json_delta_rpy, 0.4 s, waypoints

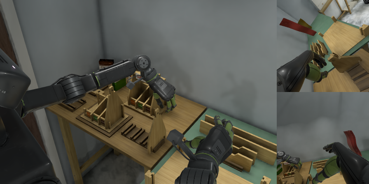R 475 -210 445, 36 76 -55, 92 -18 35, 96, tips 15 -12 123, 21 106 124, 4 106 125, -13 107 122, -28 104 102. L 672 157 190, 18 6 -98, -26 97 1, 16, tips 15 -31 125, 24 -62 126, 6 -62 125, -10 -40 66, -22 -39 59. Base. Camera 5 -589 1027, 47 65 -60, 79 -61 -4

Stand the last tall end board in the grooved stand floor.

{"right": {"position": {"x": 0.0, "y": 0.0, "z": -0.1}, "rotation": {"roll": 0.0, "pitch": -0.1, "yaw": 0.0}}, "left": {"position": {"x": -1.9, "y": -3.6, "z": -0.2}, "rotation": {"roll": -0.4, "pitch": 0.7, "yaw": 0.0}, "thumb": {"thumb_x": -0.1, "thumb_y": 0.8, "thumb_z": 0.2}, "index": {"index_x": 0.0, "index_y": 0.1, "index_z": 0.0}, "middle": {"middle_x": 0.0, "middle_y": 0.1, "middle_z": 0.0}, "ring": {"ring_x": 0.0, "ring_y": 0.0, "ring_z": 0.1}, "little": {"little_x": 0.2, "little_y": 0.0, "little_z": 0.1}}}
